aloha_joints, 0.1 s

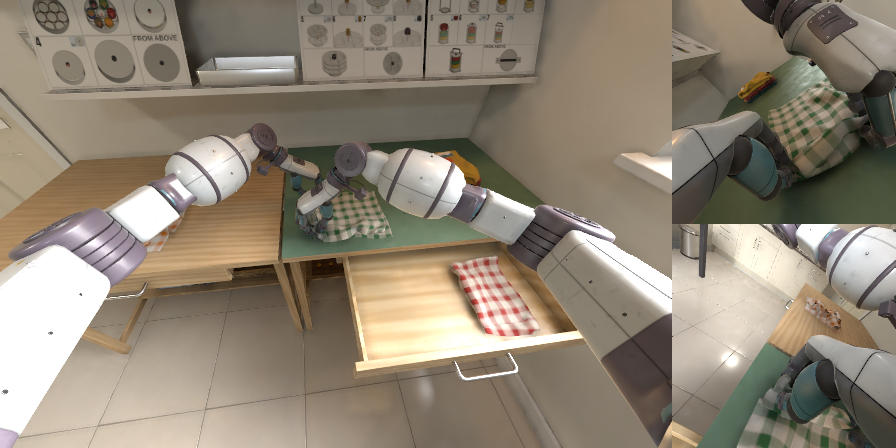R joints 93 36 -66 96 89 -68 -37, 716 -24 809, -1 -2 -100, 4 100 -2, 0, tips 22 52 150, 30 72 153, 6 72 153. L joints 102 22 -71 62 101 -65 -56, 878 -15 809, 1 -7 -100, -6 100 -7, 2, tips 23 -50 151, 30 -71 153, 6 -72 153. Torso joints 372. Base. Head -9 46. Camera 236 -12 1323, 69 -10 -72, -15 -99 0
[1.772, 0.379, -1.232, 1.085, 1.770, -1.142, -0.985, 0.01, 0.023, -0.050, 0.151, 0.030, -0.071, 0.153, 0.006, -0.072, 0.153, 1.620, 0.633, -1.159, 1.674, 1.548, -1.194, -0.643, 0.00, 0.022, 0.052, 0.150, 0.030, 0.072, 0.153, 0.006, 0.072, 0.153, 0.372, 0.000, 0.000, 0.000, -0.150, 0.799]

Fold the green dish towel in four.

[1.791, 0.373, -1.236, 1.093, 1.757, -1.158, -0.954, 0.00, 0.023, -0.058, 0.148, 0.029, -0.066, 0.151, 0.006, -0.070, 0.152, 1.628, 0.639, -1.145, 1.678, 1.564, -1.204, -0.644, 0.00, 0.023, 0.057, 0.148, 0.029, 0.065, 0.151, 0.007, 0.071, 0.152, 0.372, 0.000, 0.000, 0.000, -0.152, 0.799]
